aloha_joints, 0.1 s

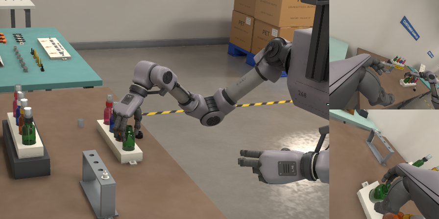R joints 24 32 109 43 -94 -5, 544 -380 86, -1 -1 -100, 94 34 -1, 57, tips 14 10 124, 24 82 125, 5 83 126, -11 40 65, -27 38 59. L joints 25 42 115 100 -71 44, 501 203 251, -26 -90 -34, -96 28 0, 63, tips 15 -8 124, 24 -85 125, 5 -85 125, -11 -41 66, -27 -38 59. Torso joints 388. Base. Camera 1327 1052 787, -51 -79 -35, -85 52 5
[0.442, 0.733, 2.011, 1.754, -1.243, 0.775, 0.65, 0.015, -0.008, 0.124, 0.024, -0.085, 0.125, 0.005, -0.085, 0.125, -0.011, -0.041, 0.066, -0.027, -0.038, 0.059, 0.420, 0.565, 1.904, 0.756, -1.632, -0.091, 0.60, 0.014, 0.010, 0.124, 0.024, 0.082, 0.125, 0.005, 0.083, 0.126, -0.011, 0.040, 0.065, -0.027, 0.038, 0.059, 0.388, 0.000, 0.000, 0.000]

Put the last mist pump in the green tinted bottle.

[0.443, 0.732, 2.011, 1.753, -1.244, 0.775, 0.66, 0.015, -0.009, 0.124, 0.024, -0.086, 0.125, 0.005, -0.086, 0.125, -0.012, -0.041, 0.065, -0.027, -0.038, 0.059, 0.442, 0.573, 1.913, 0.768, -1.658, -0.079, 0.60, 0.015, 0.010, 0.124, 0.024, 0.083, 0.125, 0.005, 0.083, 0.126, -0.012, 0.040, 0.066, -0.027, 0.038, 0.059, 0.388, 0.000, 0.000, 0.000]
